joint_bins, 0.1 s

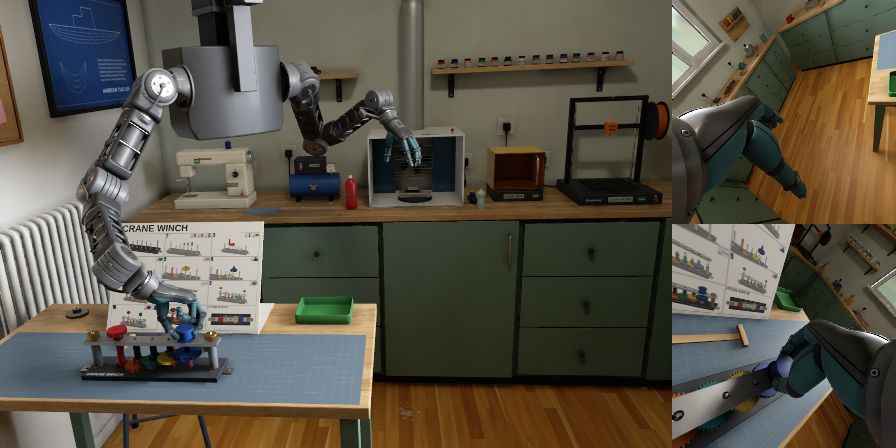R joints 12 40 -6 65 83 -82 -106, 463 -422 102, 10 6 -99, 8 99 7, 23, tips 16 29 123, 23 66 125, 6 66 125, -11 43 55. L joints -39 28 50 144 56 -81 -1, 303 439 353, 0 0 -100, -100 0 0, 96, tips 15 12 123, 21 -106 124, 4 -106 125, -13 -107 122. Torso joints 570. Base. Camera 1554 -838 660, -75 60 -28, 63 77 -5

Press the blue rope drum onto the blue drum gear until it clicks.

127 129 128 129 128 128 129 19 128 128 128 128 128 128 128 128 128 128 128 128 128 128 128 128 128 128 128 255 128 128 128 128 128 128 128 128 128 128 128 128 128 128 128 128
